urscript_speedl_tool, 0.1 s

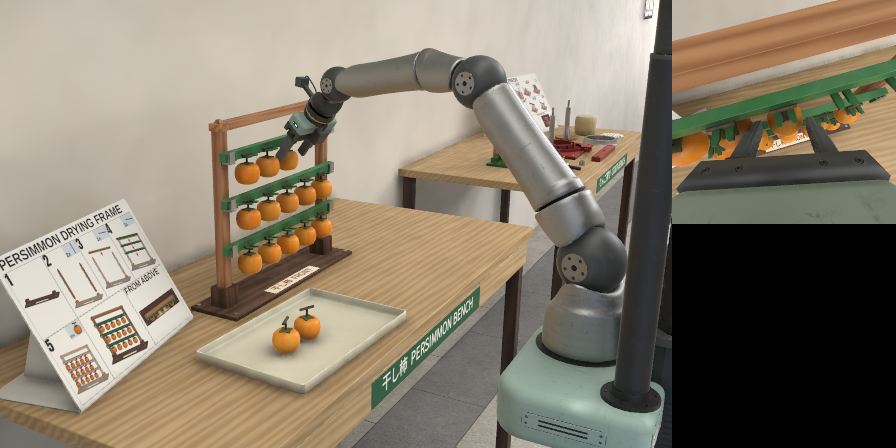R -104 383 1822, -48 76 44, 67 0 74, 62. Base. Camera 714, 0 29 96, 100 0 0

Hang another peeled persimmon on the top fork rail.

speedl(in_tool([-0.140, -0.097, -0.057, 0.10, -0.02, -0.08]), a=5)
rq_move(111)
set_base([0.000, 0.000, 0.00])
